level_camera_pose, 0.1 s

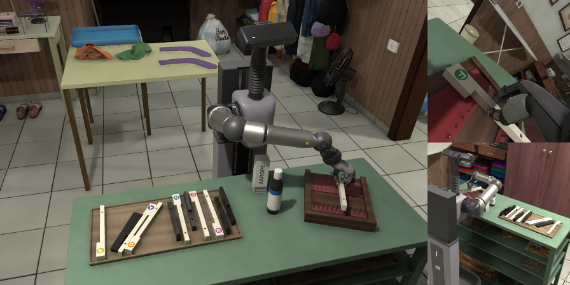R 478 863 1045, 3 100 -1, 98 -3 -21, 9, tips 13 28 104, 20 50 105, 5 50 105, -9 36 47. Base. Camera 945, 1 55 83, 100 -2 0
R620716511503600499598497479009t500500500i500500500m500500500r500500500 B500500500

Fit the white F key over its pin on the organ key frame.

R620717511503600499598497479000t502513495i499494498m500494497
